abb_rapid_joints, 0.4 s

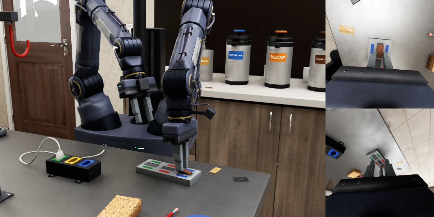R joints -64 36 -20 97 -2 39 0, 396 147 133, 28 31 -91, -74 67 0, 30. L joints -11 30 -20 95 -19 49 -100, 504 284 41, 10 8 -99, 96 -27 7, 19. Torso joints 457. Camera 1423 460 434, -94 -23 -24, -24 97 1
T_ROB_R: MoveAbsJ [-64.2,35.7,-19.8,97.4,-2.4,38.8,-0.3], vmax, fine, tool0;
T_ROB_R: g_MoveTo 29.6;
T_ROB_L: MoveAbsJ [-11.3,30.2,-19.9,95.4,-18.9,49.2,-100.4], vmax, fine, tool0;
T_ROB_L: g_MoveTo 18.7;
Set_torso [457.2];

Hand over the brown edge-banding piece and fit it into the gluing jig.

T_ROB_L: MoveAbsJ [-10.3,30.6,-19.4,95.0,-18.0,49.5,-101.5], vmax, fine, tool0;
T_ROB_L: g_MoveTo 16.4;
